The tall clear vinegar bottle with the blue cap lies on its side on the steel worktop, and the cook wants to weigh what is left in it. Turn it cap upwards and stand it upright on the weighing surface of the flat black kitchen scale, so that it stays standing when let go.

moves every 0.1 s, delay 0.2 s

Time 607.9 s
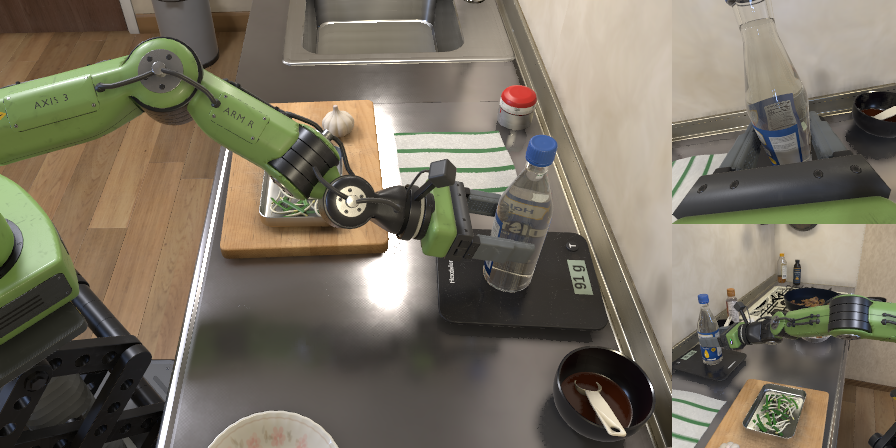C546 R557645380597524499499500400065e446602405

hold
hold
hold
R498498500
R498499500
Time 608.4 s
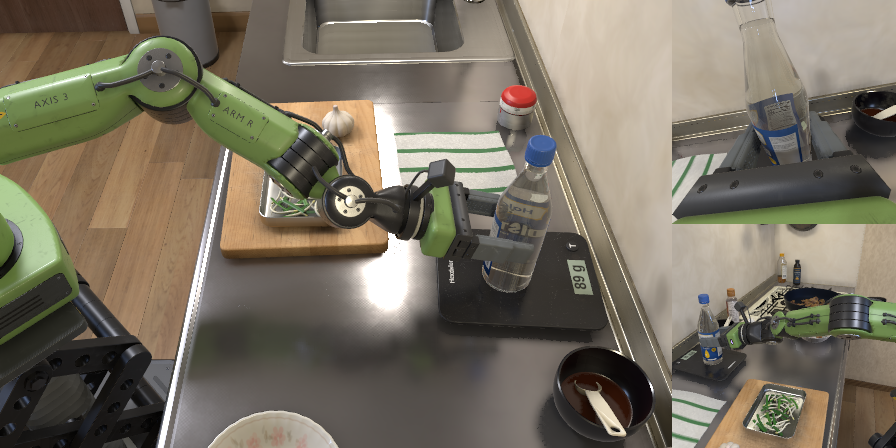C546 R556645380597524499498500400065e446602405

hold
hold
R499501500500500500529
hold
hold
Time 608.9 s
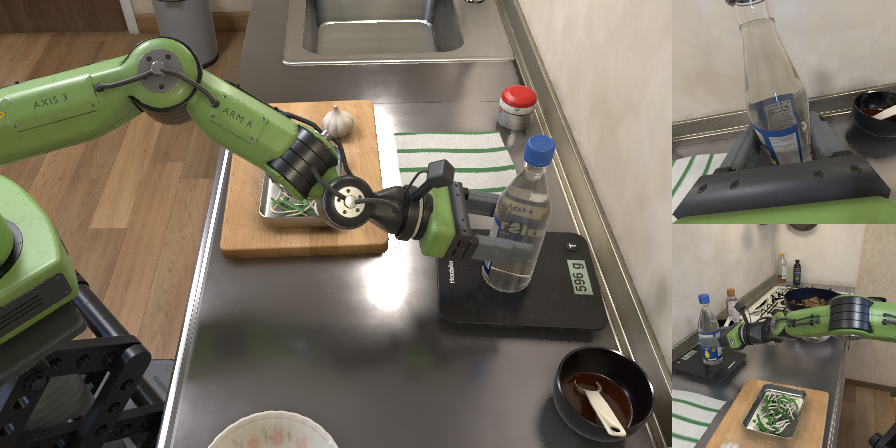C546 R556645380597524499499500400065e446603405

hold
hold
hold
R494497500
R487495500
